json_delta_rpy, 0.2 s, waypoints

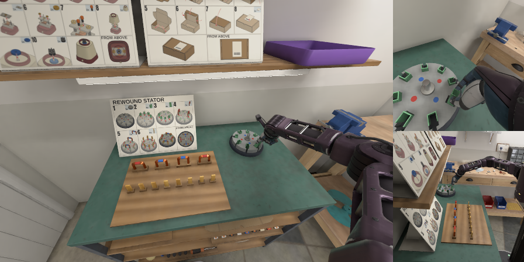R 585 -404 938, 26 29 -92, 33 -92 -20, 6, tips 12 26 104, 13 51 105, 5 37 56, -8 35 50, -18 34 45. Base. Head -7 39. Camera 136 -14 1417, 77 -10 -63, -13 -99 0

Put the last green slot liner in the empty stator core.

{"arm": {"position": {"x": -1.2, "y": 4.2, "z": -4.8}, "rotation": {"roll": -5.0, "pitch": -1.8, "yaw": 0.1}, "grip": 0.00, "thumb": {"thumb_x": 0.5, "thumb_y": 5.9, "thumb_z": -1.6}, "index": {"index_x": 0.5, "index_y": -5.2, "index_z": -1.5}, "middle": {"middle_x": -0.1, "middle_y": 0.0, "middle_z": -0.1}, "ring": {"ring_x": -0.1, "ring_y": 0.1, "ring_z": -0.2}, "little": {"little_x": 0.3, "little_y": 0.0, "little_z": -0.1}}, "head": {"pan": 0.2, "tilt": 0.1}}
